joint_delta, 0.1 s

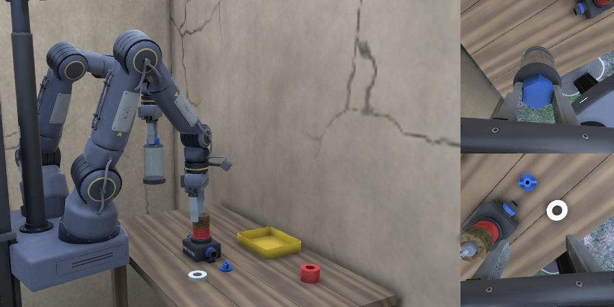R joints 12 10 6 126 -30 45 -115, 334 -269 174, 0 0 -100, -76 -65 0, 76. L joints 100 -50 93 93 30 83 126, 412 81 341, 0 0 -100, -72 -70 0, 37. Torso joints 559. Base. Camera -491 -1358 589, 65 74 -18, 75 -66 -1

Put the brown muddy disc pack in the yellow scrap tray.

R441539533433515560564500 L500500500500500501500490 B500500500
